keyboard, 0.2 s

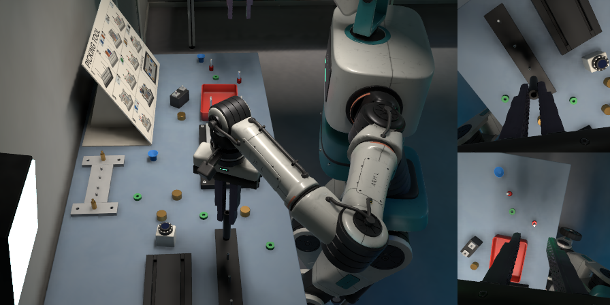R 43 749 1501, 0 100 0, 100 0 6, 42. L 10 843 776, 0 100 0, -94 0 34, 14. Base. Camera 981, 1 65 76, 100 -2 0

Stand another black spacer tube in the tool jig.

L> a5 r31 w33 x14
